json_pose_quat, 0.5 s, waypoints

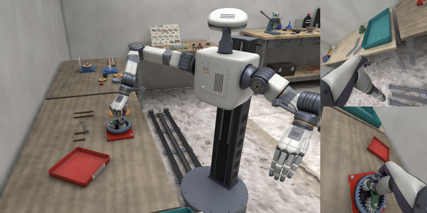R 504 -295 84, 0 -1 -100, 95 32 0, 0, tips 14 40 123, 17 52 124, 6 45 63, -10 42 56, -21 41 51. L 408 473 187, 0 0 -100, -100 0 0, 96, tips 15 12 123, 21 -106 124, 4 -106 125, -13 -107 122, -28 -104 102. Base. Camera 1121 652 705, -62 -65 -44, -72 69 -1
{"right": {"position": [0.504, -0.295, 0.084], "rotation": [0.003, 0.584, 0.812, -0.003], "gripper": 0.000, "thumb": [0.014, 0.040, 0.123], "index": [0.017, 0.052, 0.124], "middle": [0.006, 0.045, 0.063], "ring": [-0.010, 0.042, 0.056], "little": [-0.021, 0.041, 0.051]}, "left": {"position": [0.408, 0.473, 0.187], "rotation": [0.000, -0.707, 0.708, 0.000], "gripper": 0.096, "thumb": [0.015, 0.012, 0.123], "index": [0.021, -0.106, 0.124], "middle": [0.004, -0.106, 0.125], "ring": [-0.013, -0.107, 0.122], "little": [-0.028, -0.104, 0.102]}, "base": [0.000, 0.000, 0.000]}

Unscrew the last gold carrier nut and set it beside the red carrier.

{"right": {"position": [0.502, -0.295, 0.083], "rotation": [0.001, 0.554, 0.833, 0.001], "thumb": [0.016, 0.039, 0.123], "index": [0.017, 0.053, 0.124], "middle": [0.006, 0.045, 0.065], "ring": [-0.010, 0.042, 0.059], "little": [-0.021, 0.041, 0.053]}, "left": {"position": [0.409, 0.473, 0.188], "rotation": [0.000, -0.707, 0.707, 0.000]}}
